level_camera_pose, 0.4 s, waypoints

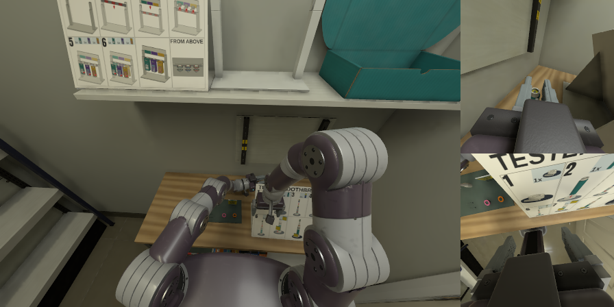R 151 642 292, 0 100 0, 100 0 -5, 94. L 219 742 538, 97 -1 23, 23 1 -97, 24. Base. Camera 1736, 0 70 71, 100 0 0
R538660323500600500600500495094 L555686384597499523523501403024 B500500500

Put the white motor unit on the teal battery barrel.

L550673384597504525525501403024
